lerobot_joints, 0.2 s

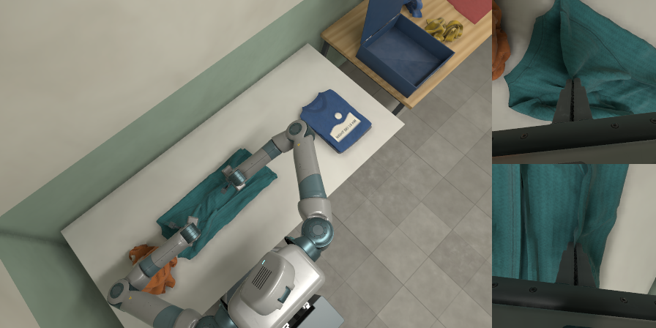R joints 81 43 -117 117 45 -63 0, 567 -220 847, 34 0 -94, 94 0 34, 3. L joints 60 31 -90 123 44 -92 128, 495 96 867, 27 0 -96, 57 -80 16, 2. Torso joints 802. Base. Camera 131 36 2425, 26 -23 -94, -67 -74 -1
{"right_j1.pos": 80.6, "right_j2.pos": 42.9, "right_j3.pos": -116.5, "right_j4.pos": 116.6, "right_j5.pos": 45.2, "right_j6.pos": -62.8, "right_j7.pos": 0.4, "right_grip.pos": 2, "left_j1.pos": 60.3, "left_j2.pos": 31.3, "left_j3.pos": -90.0, "left_j4.pos": 123.5, "left_j5.pos": 44.3, "left_j6.pos": -91.6, "left_j7.pos": 128.2, "left_grip.pos": 2, "t1.pos": 802.1, "forward.pos": 0.0, "left.pos": 0.0, "turn_left.pos": 0.0}

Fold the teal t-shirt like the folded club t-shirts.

{"right_j1.pos": 77.5, "right_j2.pos": 43.8, "right_j3.pos": -116.7, "right_j4.pos": 119.7, "right_j5.pos": 36.0, "right_j6.pos": -64.9, "right_j7.pos": 5.6, "right_grip.pos": 0, "left_j1.pos": 58.0, "left_j2.pos": 30.8, "left_j3.pos": -92.6, "left_j4.pos": 125.9, "left_j5.pos": 37.4, "left_j6.pos": -92.7, "left_j7.pos": 130.2, "left_grip.pos": 0, "t1.pos": 802.2, "forward.pos": 0.0, "left.pos": 0.1, "turn_left.pos": 0.0}
